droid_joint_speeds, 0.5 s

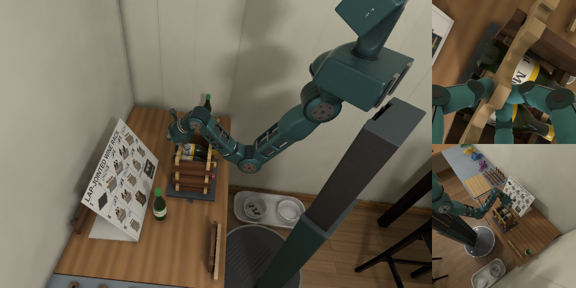R joints -39 21 115 -14 -95 162, 466 214 231, 23 -28 -93, -73 -69 2, 7, tips 0 -21 152, 7 4 147, -6 3 149. Torso joints 773. Base. Camera -145 708 1026, 46 -53 -71, -68 -72 10

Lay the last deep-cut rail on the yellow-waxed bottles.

[0.00, -0.03, -0.03, 0.00, 0.06, 0.02, 0.93, 0.001, -0.017, 0.017, 0.001, 0.011, 0.004, -0.006, 0.013, 0.010, 0.000, 0.000, 0.000, 0.000]
